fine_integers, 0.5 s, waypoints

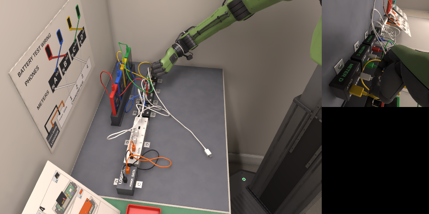R 291 -601 70, 72 -50 -47, 58 82 1, 0, tips 18 37 106, 19 54 108, 7 44 71, -10 40 64. Base. Camera 704 236 824, -33 -60 -73, -87 49 0
29092,-60118,6975,6396,19813,-3640,0,1772,3678,10620,1882,5428,10760,670,4372,7106,-1006,4041,6352,0,0,0

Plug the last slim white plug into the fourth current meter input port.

29092,-60122,6970,6114,19347,-3672,230,1739,3451,10636,1830,5957,10743,666,4383,7309,-1010,4038,6547,11,0,5
